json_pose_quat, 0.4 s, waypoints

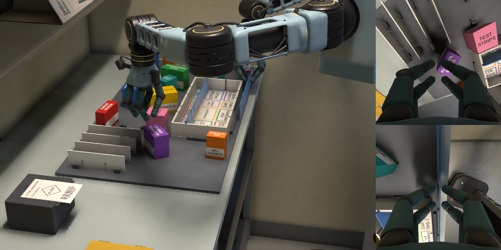R 454 -191 60, 0 0 -100, -93 -36 0, 12, tips 19 -14 131, 19 14 131, -19 14 131, -19 -14 131. L 478 340 136, 0 0 -100, -12 -99 0, 11, tips 19 14 131, 19 -14 131, -19 -14 131, -19 14 131. Base. Camera -385 1480 810, 48 -75 -45, -84 -54 0
{"right": {"position": [0.454, -0.191, 0.060], "rotation": [0.000, -0.825, 0.565, 0.000], "gripper": 0.012, "thumb": [0.019, -0.014, 0.131], "index": [0.019, 0.014, 0.131], "middle": [-0.019, 0.014, 0.131], "ring": [-0.019, -0.014, 0.131]}, "left": {"position": [0.478, 0.340, 0.136], "rotation": [0.000, -0.998, 0.059, 0.001], "gripper": 0.011, "thumb": [0.019, 0.014, 0.131], "index": [0.019, -0.014, 0.131], "middle": [-0.019, -0.014, 0.131], "ring": [-0.019, 0.014, 0.131]}, "base": [0.000, 0.000, 0.000]}

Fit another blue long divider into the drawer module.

{"right": {"position": [0.454, -0.191, 0.059], "gripper": 0.002, "thumb": [0.019, -0.010, 0.131], "index": [0.019, 0.009, 0.131], "middle": [-0.019, 0.010, 0.131], "ring": [-0.019, -0.008, 0.131]}, "left": {"gripper": 0.012}}
